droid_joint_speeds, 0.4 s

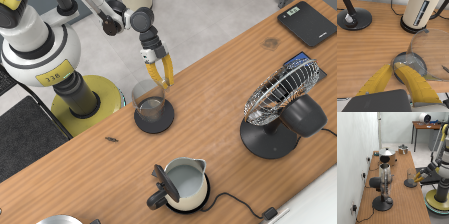R joints -49 42 158 -33 71 43, 506 337 112, 61 -9 -79, 13 -97 21, 7. Torso joints 110. Camera 989 101 1036, -38 17 -91, 56 83 -8

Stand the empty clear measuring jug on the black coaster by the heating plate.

[0.03, 0.06, 0.09, 0.03, -0.09, -0.02, 0.99, 0.000]
